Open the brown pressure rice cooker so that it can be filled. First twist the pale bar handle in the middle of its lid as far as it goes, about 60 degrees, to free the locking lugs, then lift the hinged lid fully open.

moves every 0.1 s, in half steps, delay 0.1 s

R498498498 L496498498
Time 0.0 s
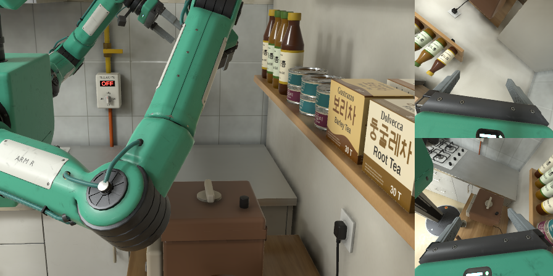C516 R496541498485568572582467547110e474567397 L477531634578562497470542585110e374556675

L496512500498498502500
L496534504494494506494
L498564508491490511500
R498500498 L499588512487484517496
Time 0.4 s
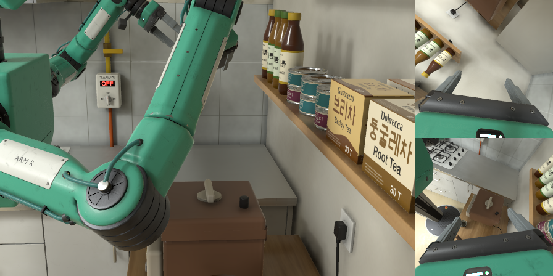C516 R496541498485568572582467547110e474566397 L477538636576565498464544582104e379565675

L500604508485482521500
L502606502485480521496
L506606494483480521500
L509602485483480523496
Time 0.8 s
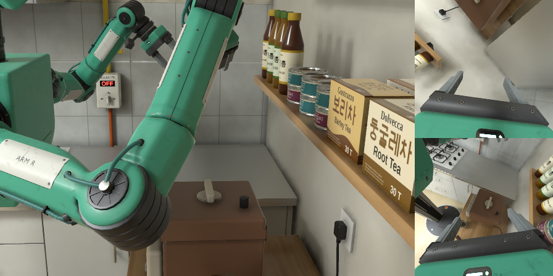C516 R496541498485568572582467547110e474567397 L478561637565576499446547570096e384582673

L513600475483480523500
L516598467483478523495
L518592461483478523500e510476505
L519586453481478523496e538500498
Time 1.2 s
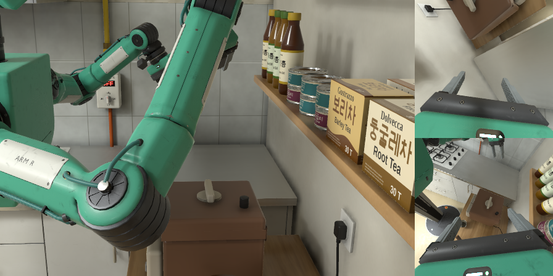C516 R496541498485568572582467547110e474567397 L482583630551586498428544555087e384581673

L523578445481480523500e569542484
L524570438481480523495e588568471
L526562430481480523500e594568462
L528556424481480521496e582544467
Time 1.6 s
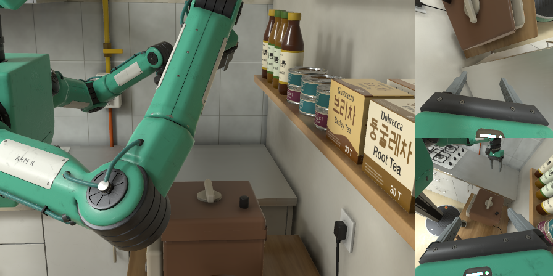C516 R496541498485568572582467547110e474567397 L487599618536593493414536536078e400592668

L527550418481478521500e580532465
L525544416481478523496e578524465
L527540412481480523500e578512465
L527536410481480523495e576514461
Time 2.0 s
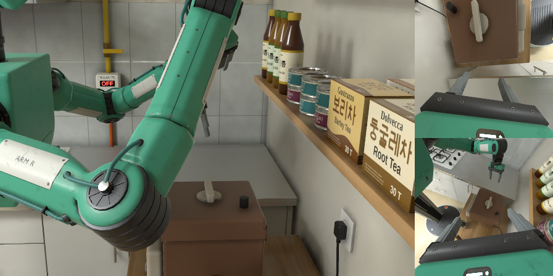C516 R496541498485568572582467547110e474566397 L494610600521596484405524518070e416596662

L528532406481478521500e577530447
L528530402481478521497e573522448
L523526410483480521500e561510456
L517524423485484517500
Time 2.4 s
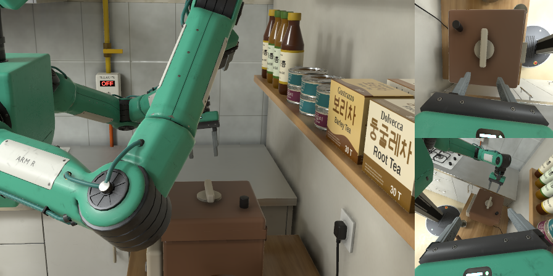C516 R496541498485568572582467547110e474566397 L500618578507596473400507498062e432600652

L509522441487488513500
L503522458491490511500
L499516476494494506500
hold
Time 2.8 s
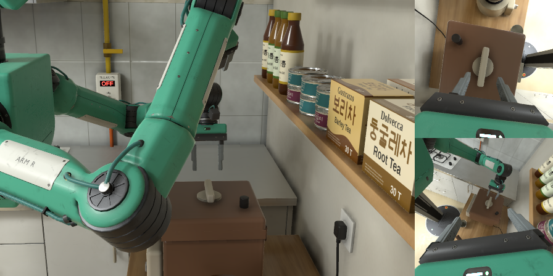C516 R496541498485568572582467547110e474566397 L502622570502595468400500492062e436604646

hold
hold
hold
hold
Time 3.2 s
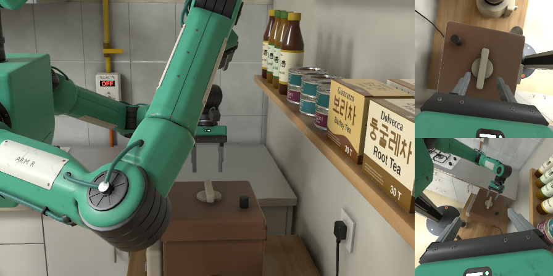C516 R496541498485568572582467547110e474566397 L501622570502595467400500492062e436604646

L496496500
hold
hold
L498502496500500500488
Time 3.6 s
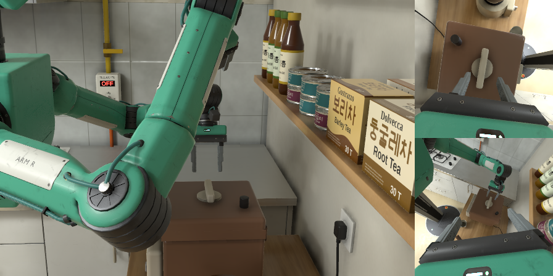C516 R496541498485567572582467547110e474566397 L501621570502595467400500492062e436604646

L501522486
L505544476500500500481
L505550476
L503544480500500498497
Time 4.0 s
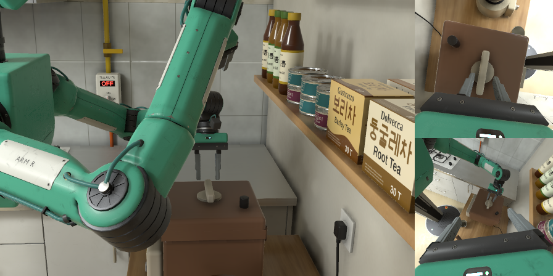C516 R496541498485568572582467547110e474566397 L502629566502595467400500492043e436608643

L499532484
L497522490
L498512496
hold
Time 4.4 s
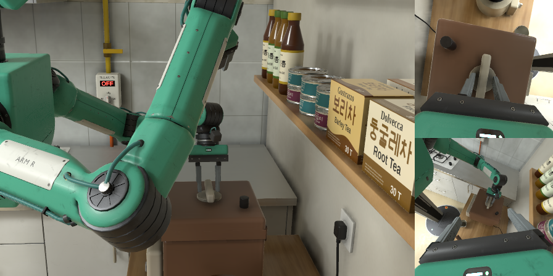C516 R496541498485568572582467547110e474566397 L502635564503594467400500492040e435610642

hold
L498498500500500500460
hold
hold
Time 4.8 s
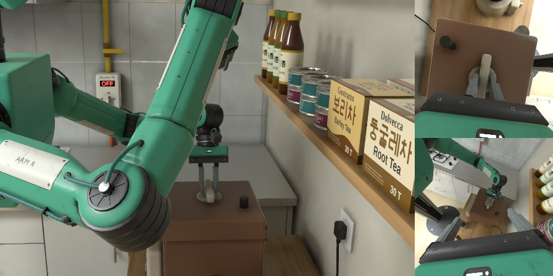C516 R496541498485567572582467547110e474566397 L503635564503594467400500492020e436610642

hold
L494498498500498500500
L494498498500490500500
L494498498500480500500
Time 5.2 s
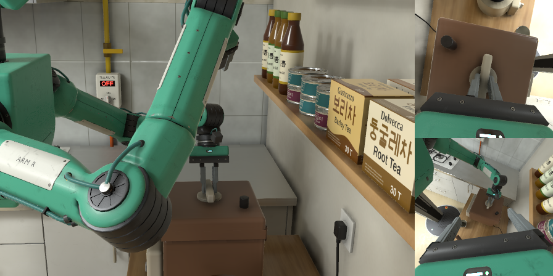C516 R496541498485568572582467547110e474566397 L503635564504595468401500487020e435610642

L494496500500472500500
L494496500500466500500
L494496500500464500500
L494498500500464498500
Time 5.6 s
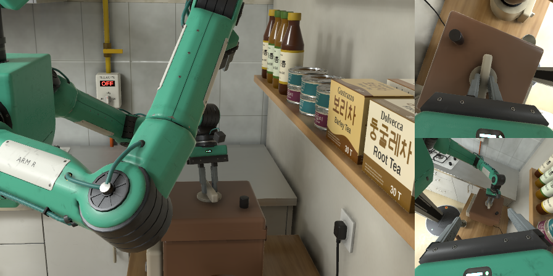C516 R496541498485567572582467547110e474566397 L503635564511595469406500466020e434612642

L494498500500464498500
L494498498500464498500
L494498498500464498500
L492498498500464500500
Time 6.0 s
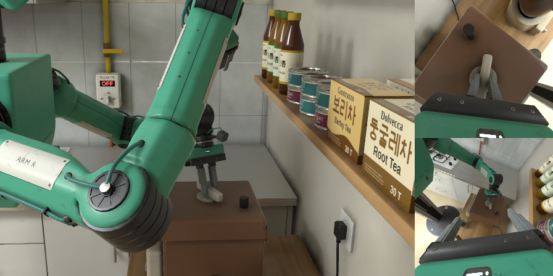C516 R496541498485568572582467547110e474566397 L504635564518595473418500443020e432614642

L492498498500464500500
L492498498500464500500
L492498498500464500500
L492498498500464500500
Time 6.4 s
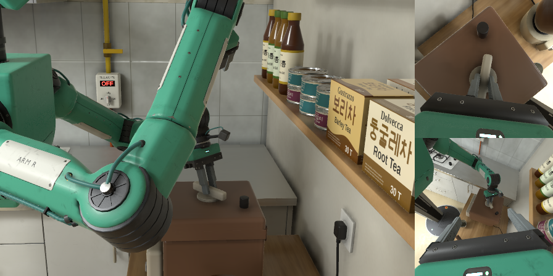C516 R496541498485567572582467547110e474566397 L504635564525595479436500423020e432616641

L492498498500464500500
L492498498500466500500
L490498499500472500500
L490498499500478500500
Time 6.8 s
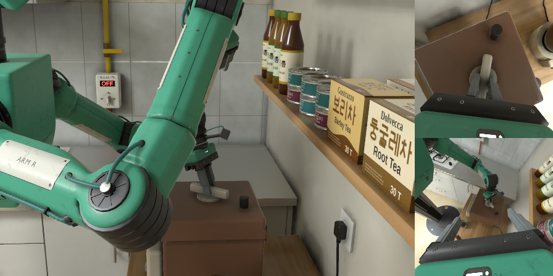C516 R496541498485567572582467547110e474566397 L504635565529595486456500410020e432618639

hold
L490498497
hold
hold
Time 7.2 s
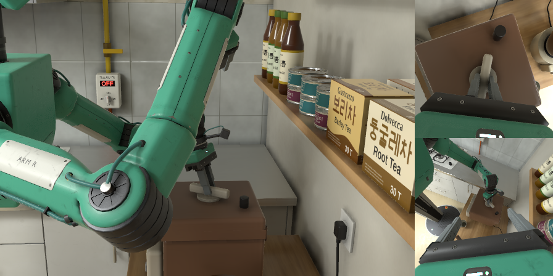C516 R496541498485568572582467547110e474566397 L504635565529595486458500409020e433618638

L490498497500506500500
L490498497500518500500
L490498497502530500500
L490498497502536500500
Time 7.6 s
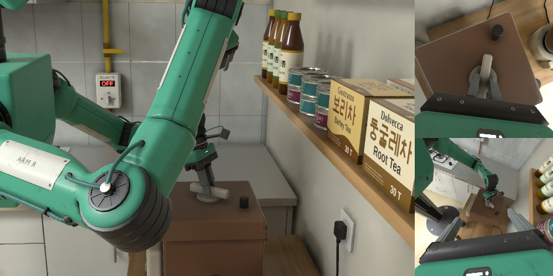C516 R496541498485568572582467547110e474566397 L504635565527595482446500416020e432617640

L490498497500538500500
L490496497500538500500
L492496496500534502500
L494492498500528504500
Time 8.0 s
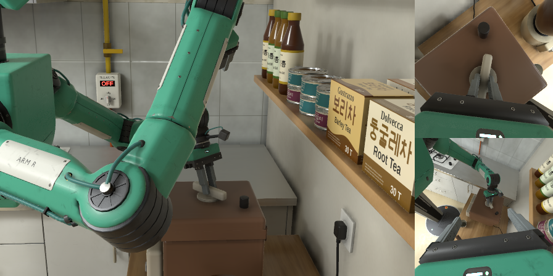C516 R496541498485567572582467547110e474566397 L504635564523594476428500430020e432615642

L498486498501518510500
L504476500499510518500
L512464499500502526500
R496498498 L516460501500494530500
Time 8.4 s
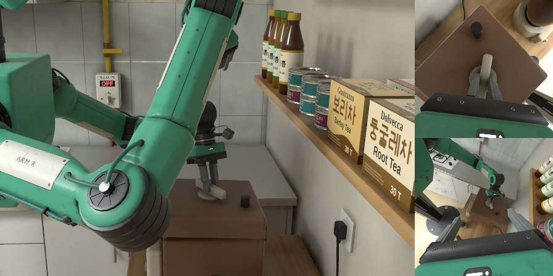C516 R496541498485568572582467547110e474566397 L505632564510596474423491437020e437612639

L520458501500484530500e557454479
L522460501502478530500e556436491
L522464501504476528500e550436491
L520468501505476522500e541446488
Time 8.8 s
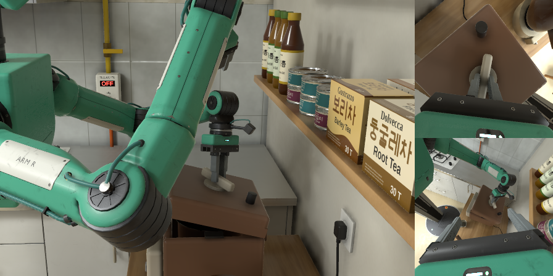C516 R496541498485568572582467547110e474566397 L511625565490597477438476425020e448601636

L514474499507476516500e532452492
L510480499509474511500e522456499
R496498498 L504486500510472505500e516458503
L500488498510470501500e510474501
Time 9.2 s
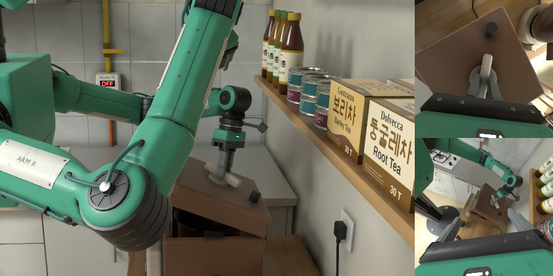C516 R496541498485568572582467547110e474566397 L513623565487597481453477415020e453592636

L498490498508476500500e508488498
L498490498506484500500
L498490496502490500500
hold
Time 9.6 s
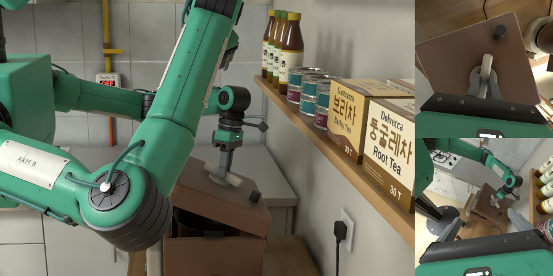C516 R496541498485568572582467547110e474566397 L513623566489598484462481409020e453590637

hold
L498490496502494500516
hold
L498492498
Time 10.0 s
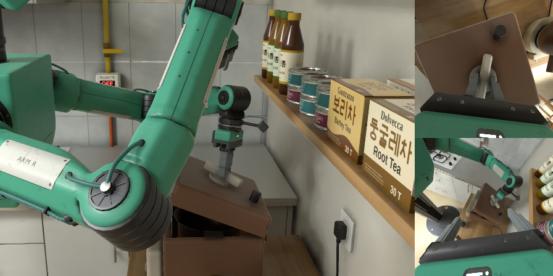C516 R496541498485568572582467547110e474566397 L513622565489598484463481409036e454590636

hold
L498498502500498500522
L492478504500496498500e501474510
L480454505502494496525e497458520
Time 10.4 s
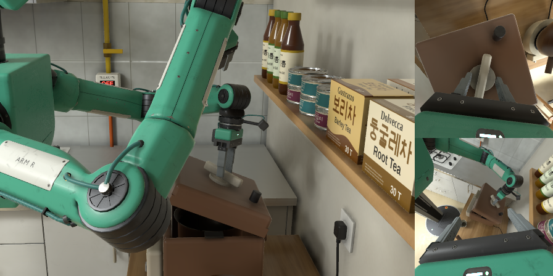C516 R496541498485567572582467547110e474566397 L513620565490598484465482408058e453588637

L458440503503486490500e488462529
L436438498505480486526
L422444495507476484500
L413456493507476484507e474476534
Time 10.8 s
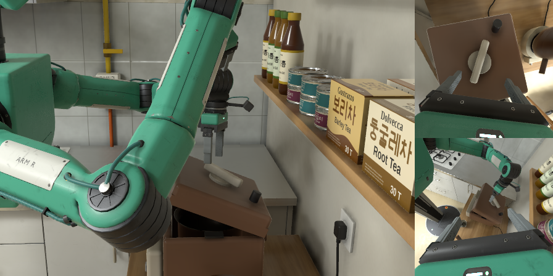C516 R496541498485567572582467547110e474566397 L501608565501599488476488404105e449581644

L409468493507476484500e476474530
L407476492507476484500e478464529
L405488490507476484500e481462525
L409500489507476484500e491480513
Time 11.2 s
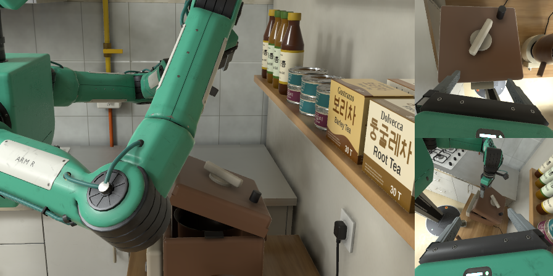C516 R496541498485567572582467547110e474566397 L482603563516599495493496400110e444574651

L423518491505480486500e496502500
L445532493505484488500e500514498
L470538496504486492500
L488534499502490494500
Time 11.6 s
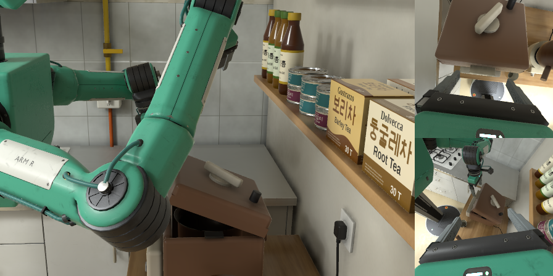C516 R496541498485567572582467547110e474567397 L470608562526597501506500400110e444575651

L496518500
L498504500
hold
hold
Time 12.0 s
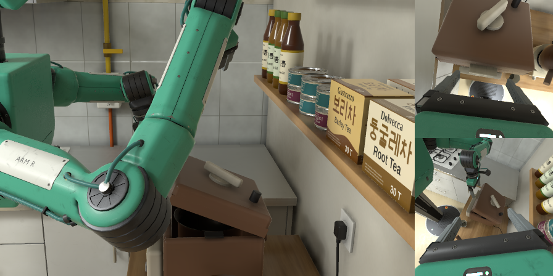C516 R496541498485568572582467547110e474566397 L470611562527596502508500400110e443577651

L506528502502500500491
L514554503502500500487
L512554503
L508538502
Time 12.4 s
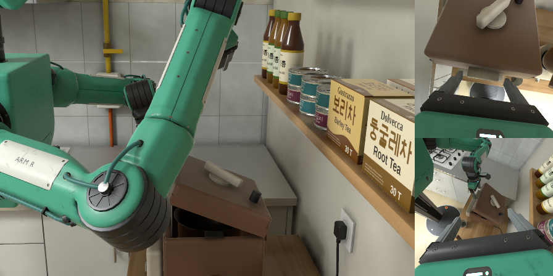C516 R496541498485568572582467547110e474566397 L473620562527596503508501400097e442581651

L502518500
hold
hold
L498498500500500500460
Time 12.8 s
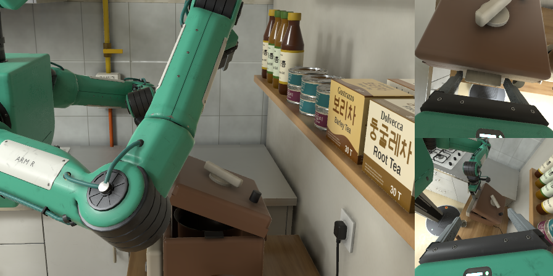C516 R496541498485567572582467547110e474566397 L473622562527596503508501400097e441583651

L498498500500500500460
L498498500500500500460
L498498496500500500490
L500496498500500498490
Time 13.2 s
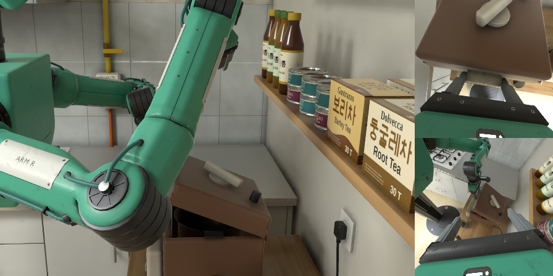C516 R496541498485568572582467547110e474566397 L473622563527596503509501400080e441583651

L506484498500500494490
L514468499499500488500
L530446500501500480500
L542430501502500474500
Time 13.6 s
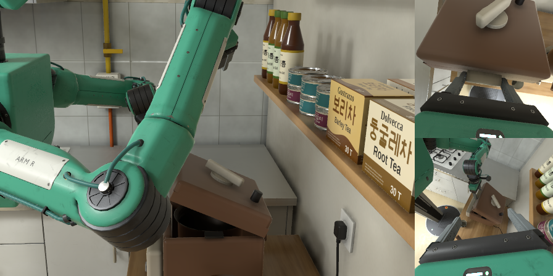C516 R496541498485568572582467547110e474566397 L476617563533594502508500400080e442580651

L556420503504500468500e516458493
L568414502502500462500
L578412503504498460500
L584418505506500460500
